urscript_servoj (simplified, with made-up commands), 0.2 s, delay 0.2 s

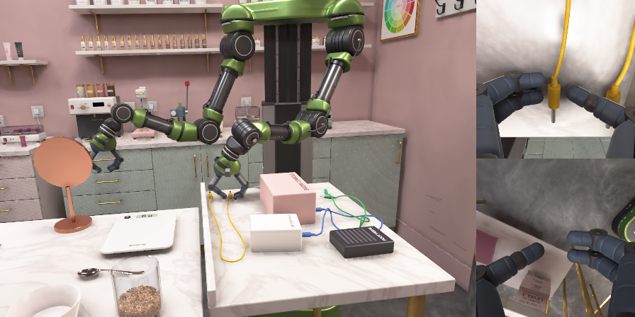R joints 58 20 94 1 -71 166, 371 -721 71, -9 -13 -99, -68 73 -4, 24, tips 0 -21 129, 12 20 131, -12 20 131. L joints -45 29 70 26 -71 134, 480 -235 0, 0 5 -100, 4 -100 -5, 23, tips 0 19 128, 12 -20 131, -12 -20 131. Torso joints 665. Base. Camera 1537 -113 401, -97 -8 -24, -8 100 -3
right: servoj([1.0135, 0.3491, 1.6378, 0.0150, -1.2383, 2.8986])
right: rq_move(206)
right: set_thumb([0.000, -0.021, 0.129])
right: set_index([0.012, 0.020, 0.131])
right: set_middle([-0.012, 0.020, 0.131])
left: servoj([-0.7832, 0.4996, 1.2153, 0.4508, -1.2340, 2.3460])
left: rq_move(209)
left: set_thumb([0.000, 0.019, 0.128])
left: set_index([0.012, -0.020, 0.131])
left: set_middle([-0.012, -0.020, 0.131])
set_torso([0.665])
set_base([0.000, 0.000, 0.0000])

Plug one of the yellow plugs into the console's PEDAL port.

right: servoj([1.0126, 0.3496, 1.6386, 0.0141, -1.2394, 2.8993])
right: set_thumb([0.000, -0.022, 0.130])
right: set_index([0.012, 0.020, 0.130])
left: servoj([-0.7826, 0.4981, 1.2096, 0.4484, -1.2328, 2.3457])
left: rq_move(226)
left: set_thumb([0.000, 0.017, 0.130])
left: set_index([0.012, -0.014, 0.130])
left: set_middle([-0.012, -0.014, 0.130])
